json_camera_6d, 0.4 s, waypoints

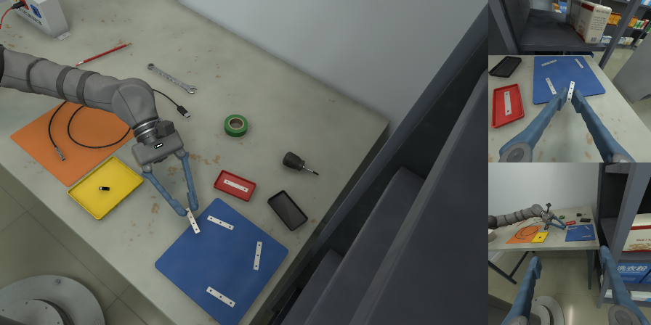R -272 346 334, 39 -46 80, 89 42 -19, 124. L -119 95 717, 44 90 2, -83 42 -36, 9. Camera 701, 9 -55 -83
{"right": {"position": [-0.272, 0.346, 0.334], "rotation": [0.249, -0.782, -0.571, 0.888, 0.419, -0.186], "gripper": 0.124}, "left": {"position": [-0.119, 0.095, 0.717], "rotation": [0.333, -0.144, -0.932, -0.834, 0.417, -0.363], "gripper": 0.009}}

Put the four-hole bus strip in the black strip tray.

{"right": {"position": [-0.272, 0.346, 0.334], "rotation": [0.249, -0.782, -0.571, 0.888, 0.420, -0.186], "gripper": 0.124}, "left": {"position": [0.035, 0.062, 0.732], "rotation": [0.525, -0.082, -0.847, -0.662, 0.585, -0.468], "gripper": 0.007}}
